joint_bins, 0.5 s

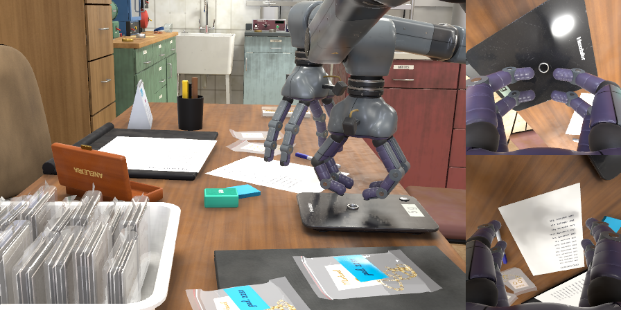R joints 95 6 -84 75 93 -98 -21, 666 114 814, 0 0 -100, 0 100 0, 151, tips 22 -87 176, 22 87 176, -22 87 176, -22 -87 176. L joints -23 128 24 120 -61 71 59, 465 209 786, 0 0 -100, 95 31 0, 29, tips 22 24 156, 22 -24 156, -22 -24 156, -22 24 156. Torso joints 371. Camera -62 1002 1101, 71 -66 -26, -68 -73 2

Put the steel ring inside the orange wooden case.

128 128 128 127 128 128 128 255 128 128 128 128 128 128 128 128 128 128 128 128 120 130 125 129 123 119 129 49 128 128 128 128 128 128 128 128 128 128 128 128 128
